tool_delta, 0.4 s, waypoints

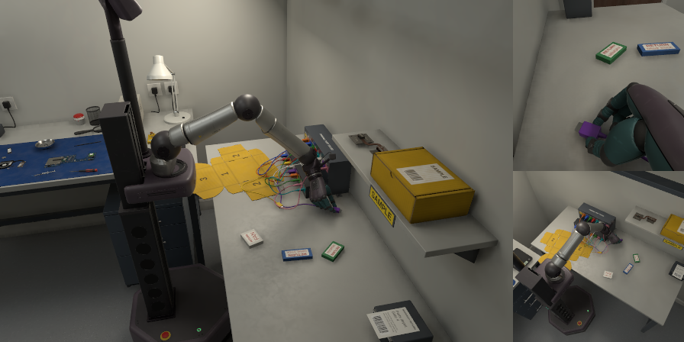R 277 946 1221, 57 81 -16, -30 2 -95, 6, tips 15 32 124, 15 62 125, 6 44 67, -10 40 59, -21 40 54. Base. Camera 1819, -2 53 85, 100 4 0

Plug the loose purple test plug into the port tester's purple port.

R506500493500500500494t501507498i501494498m500500497r500501498l500501498 B500500500
